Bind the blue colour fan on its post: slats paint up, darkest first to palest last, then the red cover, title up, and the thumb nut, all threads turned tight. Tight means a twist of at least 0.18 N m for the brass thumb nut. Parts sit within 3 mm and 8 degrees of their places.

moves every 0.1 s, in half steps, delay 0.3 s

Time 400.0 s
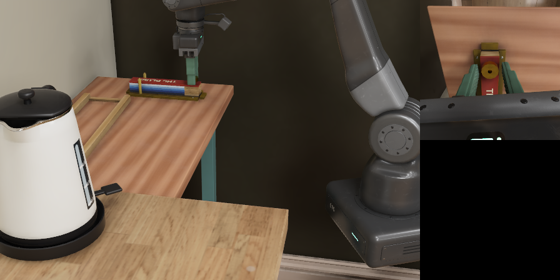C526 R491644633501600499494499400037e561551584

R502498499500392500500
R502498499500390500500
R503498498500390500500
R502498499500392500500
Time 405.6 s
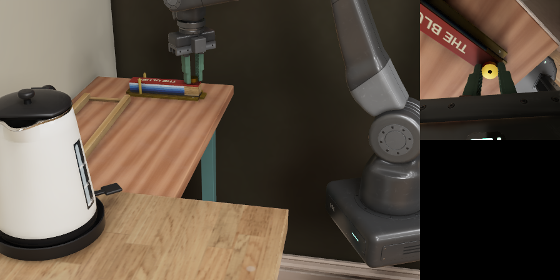C526 R491644633500600500591500541024e562551583

R500498497500608500500
R502500499500608500500
R502500499500610500500
R502498499500610500500
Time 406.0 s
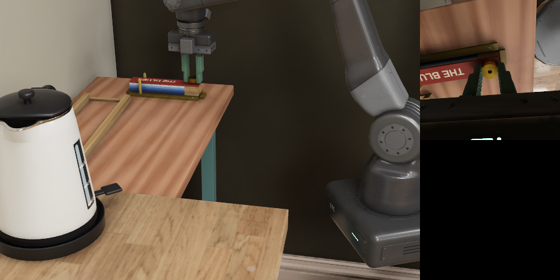C526 R491644633500600500592500460024e562551583

R502498499500608500500
R502498499500596500500
R502498499500578500500
R502498499500548500500
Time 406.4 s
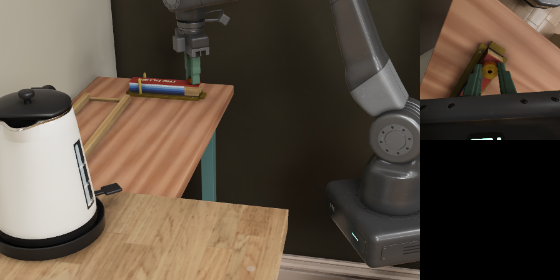C526 R491644633500600500532500405024e561551584

R502498499500518500500
hold
hold
R500498497500500500513
